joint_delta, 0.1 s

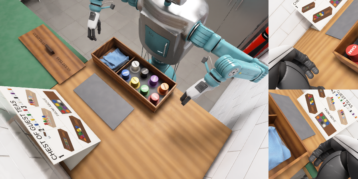R joints 105 76 -66 138 83 -80 44, 441 -252 152, 0 0 -100, 95 32 0, 41, tips 15 19 124, 21 75 126, 4 75 126. L joints 140 96 -94 129 92 -82 24, 424 383 183, 1 0 -100, -98 18 -1, 29, tips 15 -25 124, 21 -69 125, 4 -69 125. Torso joints 175. Base. Camera 813 367 844, -34 -27 -90, -68 74 3

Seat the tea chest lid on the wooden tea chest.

R501500500502497496507501t500500500i500499500m500500500 L498502502496496497497501t500499500i500500500m500500500 B500500500
